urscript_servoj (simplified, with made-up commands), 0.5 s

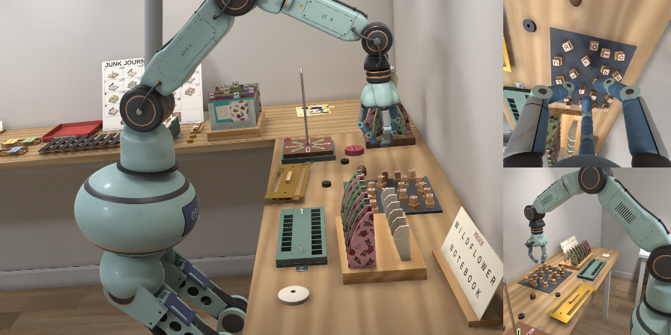R joints 1 31 79 0 60 15, 559 -7 138, 0 0 -100, 96 -28 0, 24, tips 0 -20 146, 17 10 146, -17 10 146. Torso joints 228. Base. Camera 525 -1549 604, -18 93 -31, 98 16 -11
servoj([0.0130, 0.5487, 1.3715, 0.0038, 1.0529, 0.2696])
rq_move(213)
set_thumb([0.000, -0.020, 0.146])
set_index([0.017, 0.010, 0.146])
set_middle([-0.017, 0.010, 0.146])
set_torso([0.228])
set_base([0.000, 0.000, 0.0000])

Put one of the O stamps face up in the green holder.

servoj([-0.0778, 0.6399, 1.4078, -0.0135, 0.9240, -0.0101])
rq_move(212)
set_thumb([0.000, -0.020, 0.147])
set_index([0.017, 0.010, 0.147])
set_middle([-0.017, 0.010, 0.147])
set_base([0.000, 0.000, -0.0001])
